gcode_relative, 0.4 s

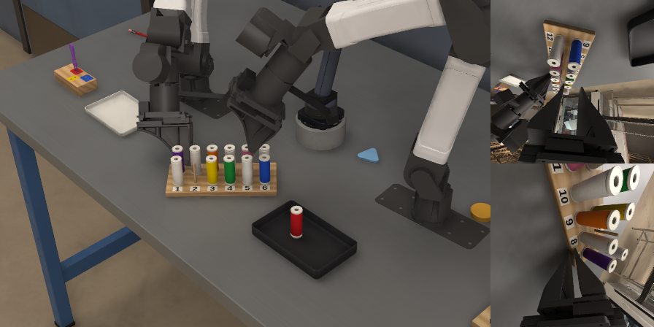R 245 -123 819, 43 40 -81, 60 54 59, 9. L 207 18 904, 39 -43 -81, 74 67 0, 28. Camera 1056 846 1739, -57 -57 -60, -69 72 -3

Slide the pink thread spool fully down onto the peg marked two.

T1 G91 G1 X0.0 Y0.0 Z0.0 A0.0 B0.0 C0.0 S8.9
T2 G91 G1 X-11.6 Y-32.1 Z-10.5 A0.6 B-0.2 C0.2 S27.8
